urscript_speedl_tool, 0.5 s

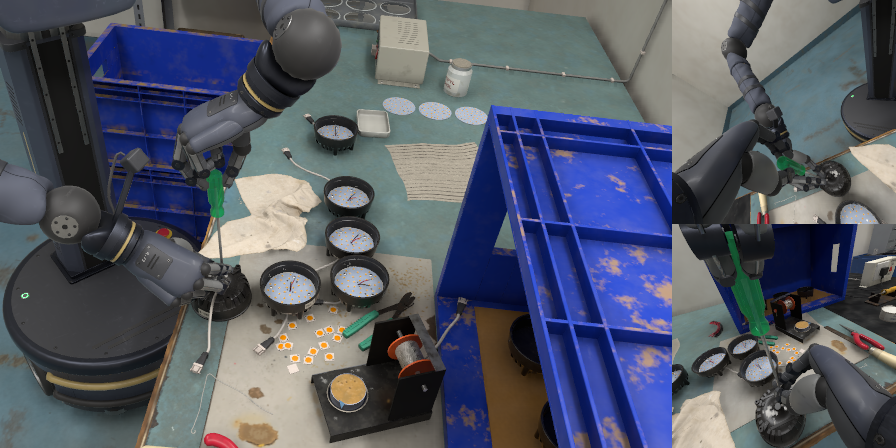R -110 663 614, 48 71 52, 73 0 -68, 0, tips 15 40 124, 24 51 126, 6 52 125, -10 43 56, -22 42 51. L -109 493 620, 0 100 0, 100 0 6, 11, tips 14 -34 124, 23 -59 125, 7 -62 125, -10 -43 56, -22 -42 50. Camera 743, 6 67 74, 100 -9 0

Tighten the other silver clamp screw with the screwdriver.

speedl(in_tool([0.000, 0.000, 0.000, 0.00, 0.00, 0.00]), a=5) # right
rq_move(255) # right
set_thumb([-0.002, -0.024, 0.008]) # right
set_index([0.007, 0.025, 0.010]) # right
set_middle([0.001, 0.010, 0.004]) # right
set_ring([0.000, 0.000, 0.000]) # right
set_little([0.000, 0.000, 0.000]) # right
speedl(in_tool([0.000, 0.000, 0.000, 0.00, 0.00, 0.00]), a=5) # left
rq_move(255) # left
set_thumb([0.002, -0.002, -0.002]) # left
set_index([0.000, 0.000, 0.000]) # left
set_middle([0.000, 0.003, -0.001]) # left
set_ring([0.000, 0.000, 0.000]) # left
set_little([0.000, 0.000, 0.000]) # left
